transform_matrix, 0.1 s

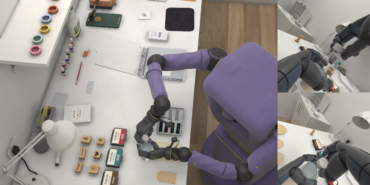R 680 -136 166, 2 1 -100, 99 -15 2, 21, tips 11 21 105, 26 58 107, 7 58 107. L 684 -155 91, 14 -99 -8, -99 -14 -1, 38, tips 16 -9 106, 26 -63 107, 7 -63 107. Camera 1205 649 1729, -33 -51 -79, -81 59 -5
right matrix: 0.145 0.989 0.017 0.680 0.989 -0.145 0.006 -0.136 0.008 0.016 -1.000 0.166; gripper: 0.021; thumb: 0.011 0.021 0.105; index: 0.026 0.058 0.107; middle: 0.007 0.058 0.107
left matrix: 0.002 -0.991 0.136 0.684 -0.083 -0.136 -0.987 -0.155 0.997 -0.010 -0.083 0.091; gripper: 0.038; thumb: 0.016 -0.009 0.106; index: 0.026 -0.063 0.107; middle: 0.007 -0.063 0.107

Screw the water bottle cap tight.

right matrix: 0.381 0.925 0.008 0.680 0.925 -0.381 -0.003 -0.137 0.001 0.008 -1.000 0.165; gripper: 0.005; thumb: 0.023 0.050 0.094; index: 0.026 0.037 0.097; middle: 0.007 0.046 0.102
left matrix: 0.006 -0.990 0.144 0.685 -0.084 -0.144 -0.986 -0.153 0.996 -0.006 -0.084 0.090; gripper: 0.023; thumb: 0.016 -0.028 0.105; index: 0.026 -0.043 0.099; middle: 0.007 -0.052 0.103
